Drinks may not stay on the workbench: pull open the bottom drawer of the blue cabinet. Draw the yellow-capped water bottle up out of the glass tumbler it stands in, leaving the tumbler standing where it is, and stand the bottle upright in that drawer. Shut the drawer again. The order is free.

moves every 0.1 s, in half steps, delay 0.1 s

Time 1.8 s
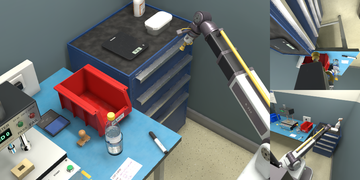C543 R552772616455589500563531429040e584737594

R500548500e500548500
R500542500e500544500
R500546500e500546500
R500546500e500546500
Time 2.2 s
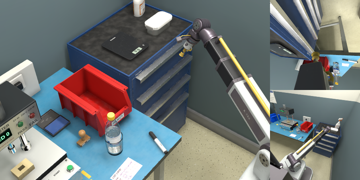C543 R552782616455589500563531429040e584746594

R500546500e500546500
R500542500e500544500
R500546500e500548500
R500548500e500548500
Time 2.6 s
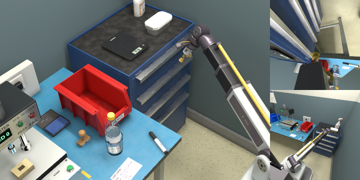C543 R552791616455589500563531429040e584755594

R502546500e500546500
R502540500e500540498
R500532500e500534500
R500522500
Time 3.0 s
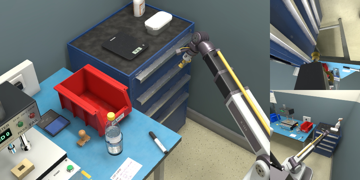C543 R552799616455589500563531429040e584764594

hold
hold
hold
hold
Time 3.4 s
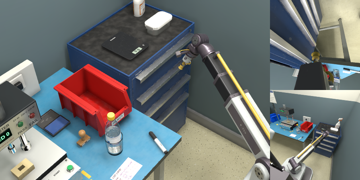C543 R552802616455589500563531429040e584767595

hold
R500502500
R500508500e500508500
R500518500e500520500
R500530500e500530500
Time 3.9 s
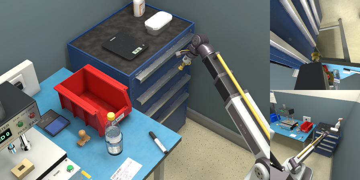C543 R552803616455589500563531429040e584768595

R500538500e500538500
R500546500e498546500
R500558500e498556498
R500556500e498556500
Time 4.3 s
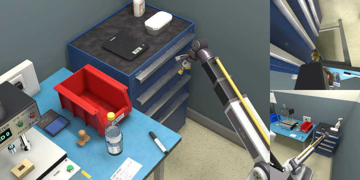C543 R552811616455589500563531429040e584775595

R500548500e500548500
R500542500e500544500
R500548500e500548500
R500550500e500550500
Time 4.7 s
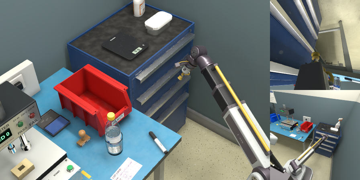C543 R552821616455589500563531429040e584785594

R500550500e498548498
R500544500e500544500
R500542500e500542500
R500540500e500540500
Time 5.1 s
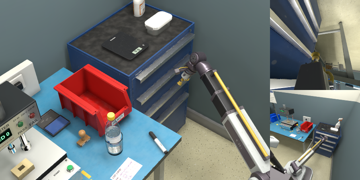C543 R552831616455589500563531429040e584795594

R500538500e500540500
R500544500e500544500
R500546500e500546500
R500544500e500544500
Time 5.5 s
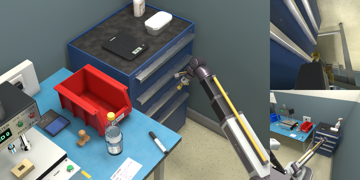C543 R552839616455589500563531429040e584803595

R500542500e500542500
R500540500e500542500
R500544500e500544500
R500544500e500544500
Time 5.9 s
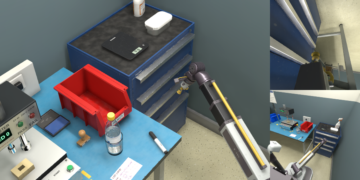C543 R552847616455589500563531429040e584811594

R500542500e500542500
R500538500e500540500
R500544500e500544500
R500544500e500544500
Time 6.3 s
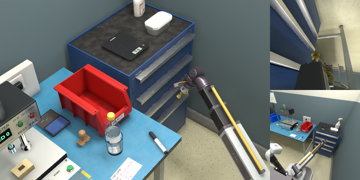C543 R552856616455589500563531429040e584820594

R500540500e500540500
R500530500e500532500
R500520500e500522500
hold
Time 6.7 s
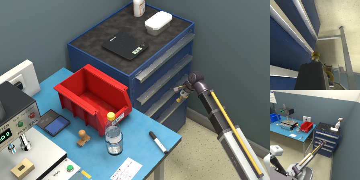C543 R552864616455589500563531429040e584829595

hold
hold
hold
hold
hold
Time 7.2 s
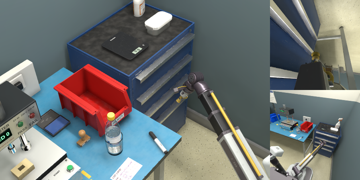C543 R552864616455589500563531429040e584829595

R505510503
R513524509502500500500
R525544519505500503500
R534562525513502509500
R540576533522502515500
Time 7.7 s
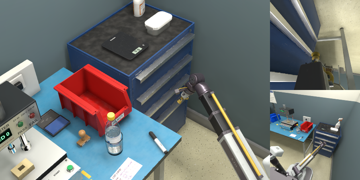C543 R555869619454589502562534430040e588836596

R544582535531502520500
R543582537534504521500
R543582537534504521500
R541582539534504521500
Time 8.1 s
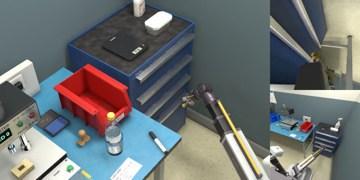C543 R563883625444581517556552436040e598849593

R539582540534504523500
R534582544536504524500
R531582547536504522500
R527582550534504521500
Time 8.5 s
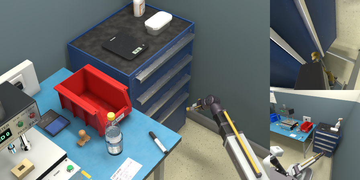C543 R571902634432563538543576452040e611875591

R524580552534504521500
R518578555534504523500
R513578558534504521500
R506576562534504521500
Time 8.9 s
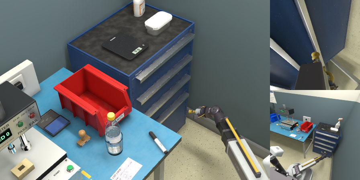C543 R575915643426544551531589468040e615891594

R499574565536504522500
R490570569536504524500
R479564573534504521500
R460552578531502518500
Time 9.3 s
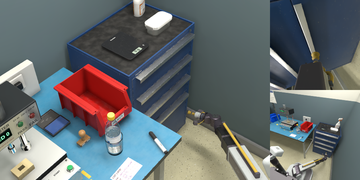C543 R575930655423519561516598490040e617914602

R447542579524502515500
R443530572515500509500
R448516555
R460506537502500500500
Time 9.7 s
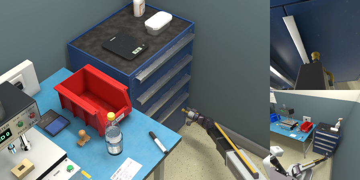C543 R566939671423501563506600506040e608930617

R471502525
R487500512
R495500505
hold
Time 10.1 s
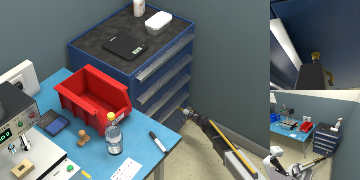C543 R560940676423500563506600507040e603932623

hold
hold
R493498507500500500460
R485498513
R480500516
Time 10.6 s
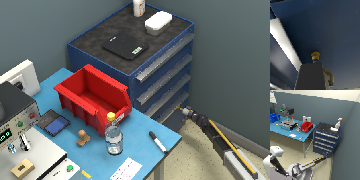C543 R559940677423500563506600507040e602932623

R481500514
R488500508
hold
R493500507
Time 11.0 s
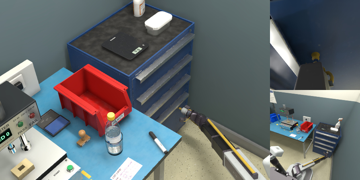C543 R557940679423500563506600507000e600932625

hold
R497500504
R502500498
R507500493
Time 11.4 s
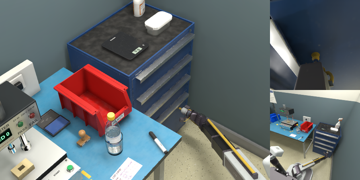C543 R557940679423500563506600507000e600932625

R513500488
R515500485
R520500480
R530500471
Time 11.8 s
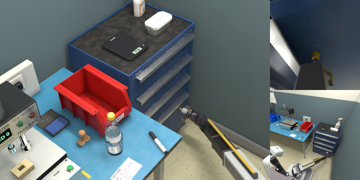C543 R558940678423500563506600507000e601932624

R544500466
R560498455
R563500449
R567500442
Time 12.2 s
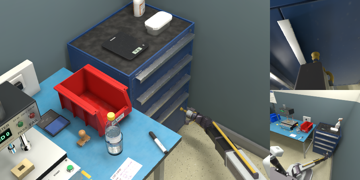C543 R567940672423500564506600507000e607931619

R574500437
R579498430
R584500429
R583500431
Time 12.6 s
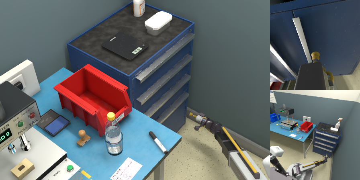C543 R581940659423500563506600507000e620931607

R583500433
R579500434
R573500439
R564500448
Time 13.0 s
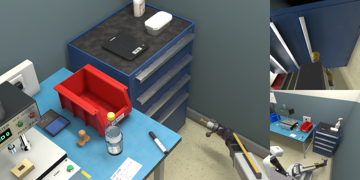C543 R599940644423500563506600507000e637930591

R551500459
R534500472
R522500484
R510500492
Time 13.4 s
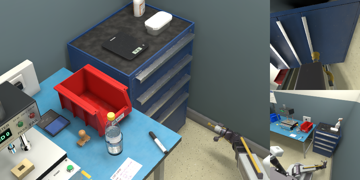C543 R607940638423500563506600507000e643929585

hold
hold
hold
R493500507
R481500514
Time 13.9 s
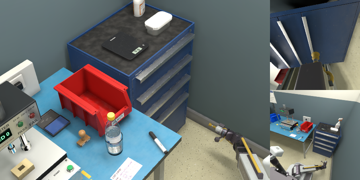C543 R608940637423500563506600507000e644929584

R463500529
R449500543
R433500558
R421500566
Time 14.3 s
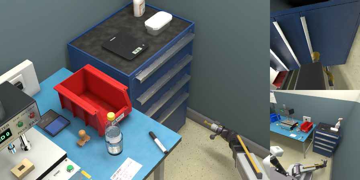C543 R600940644423500563506600507000e639930589

R414500571
R414500571
R414500571
R415500569
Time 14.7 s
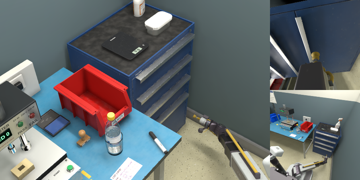C543 R581940659423500563506600507000e621931606

R417500569
R420500565
R432500556
R444500546
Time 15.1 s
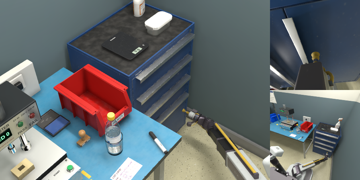C543 R565940672423500563506600507000e607931619

R458500534
R466500528
R476500520
R483500515
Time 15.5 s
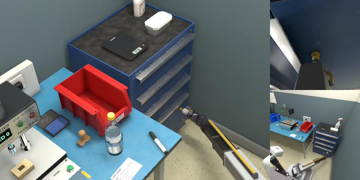C543 R558940678423500563506600507000e601932625

R485500511
R485498511
hold
R489498512
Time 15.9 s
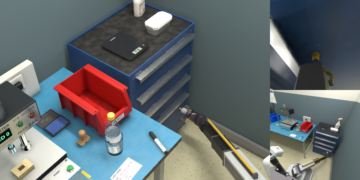C543 R557940679423500563506600507000e600932625

hold
R488498510
R490498510
R493498507
R497498504
R500498500
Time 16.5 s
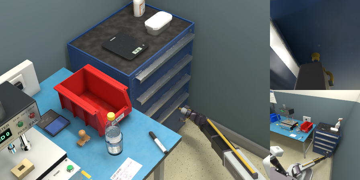C543 R557940679423500563506600507000e600932626

R502498498
R503498496
R505498495
R505498493
R508498491
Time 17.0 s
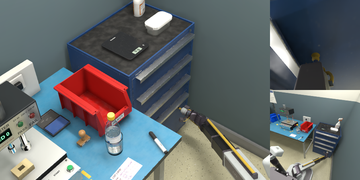C543 R557940679423500563506600507000e600932625

hold
R510498490
R512498490
R513498488
R515498489
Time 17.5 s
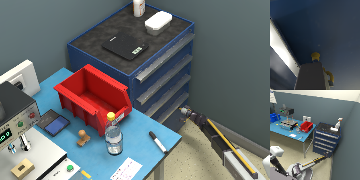C543 R557940679423500563506600507000e600932625

R515498489
R515498487
R517498485
R520498484
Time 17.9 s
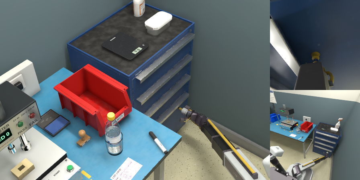C543 R558940678423500563506600507000e601932625

R520498484
R524500482
R527500479
R525500476
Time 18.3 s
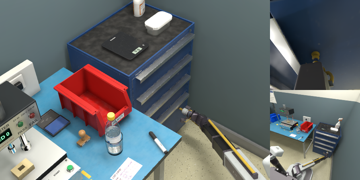C543 R559940677422500563506600507000e602932624

R516500483
R507500493
R503500496
hold
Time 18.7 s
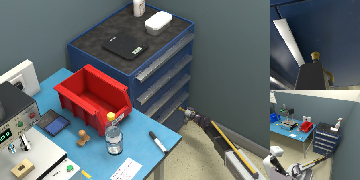C543 R563940674423500563506600507000e606931621

hold
R500500500
hold
R504500501
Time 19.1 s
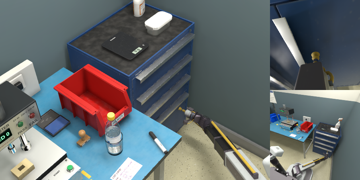C543 R563940674423500563506600507000e605931620

R502500502
R495500507
R483500513
R473500521
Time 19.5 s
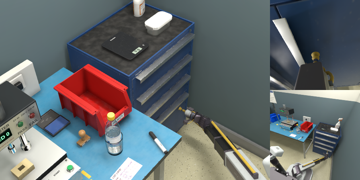C543 R562940674423500563506600507000e604932621

R471500525
R475500522
R483500515
R491498506
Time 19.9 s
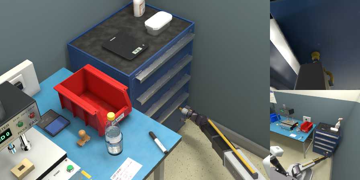C543 R557940678423500563506600507000e601932625

hold
hold
R498498502
R502498498
R505498497
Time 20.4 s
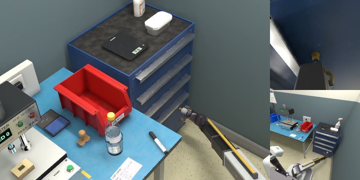C543 R557940679423500563506600507000e600932625

R505498495
R505498495
R505498493
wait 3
R507500493
hold
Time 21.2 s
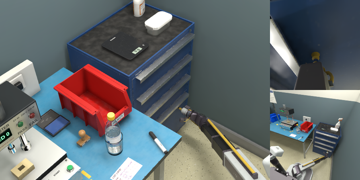C543 R557940678423500563506600507000e601932625

R509500494
hold
hold
R510500492
R510500490
hold
R510500492
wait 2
R512500490
R515500489
hold
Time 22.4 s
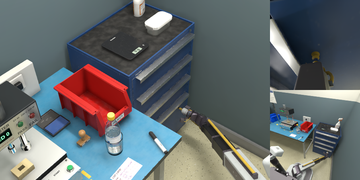C543 R558940678423500563506600507000e601932625

hold
hold
hold
hold
R515500489
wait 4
R515500487
hold
R517500487
hold
hold
hold
R517498485
hold
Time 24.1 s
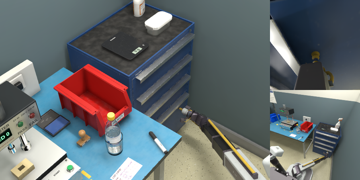C543 R558940678422500563506600507000e601932625

R519498486
R519500486
hold
hold
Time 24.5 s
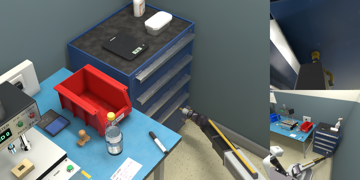C543 R559940677422500563506600507000e602932624

hold
R517498487500500500530
hold
hold
hold
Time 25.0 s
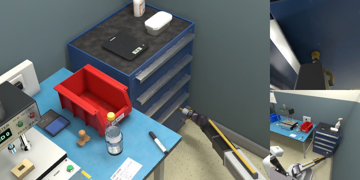C543 R560940677422500563506600507040e604932623

hold
hold
R496500499502500502500
R496500499503500505500
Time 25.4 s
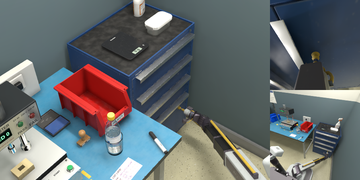C543 R561940676423500563506600507040e604932622

R498500500506498509500
R502500498509494516500
R502498498512492521500
R504496499517490526500
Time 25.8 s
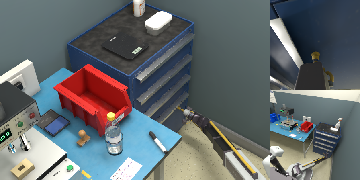C543 R561940675421491561498599511040e604936623

R502496498518490530500
R502498498520490533500
R500494498520488533500
R500492500520488531500
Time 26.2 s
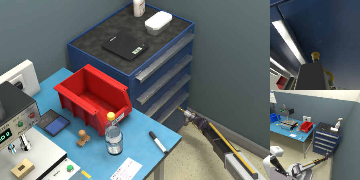C543 R561940675421471555480596521040e604944626

R500494500520488531500
R498494500520490533500
R498492502520490533500
R498492502520490533500
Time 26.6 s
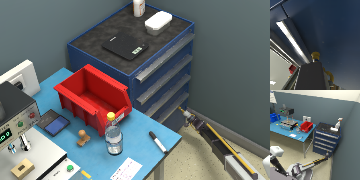C543 R561938675426448543458585531040e602953632

R500494502520488531500
R498494502520488531500
R495492503519490528500
R495494503515492526500
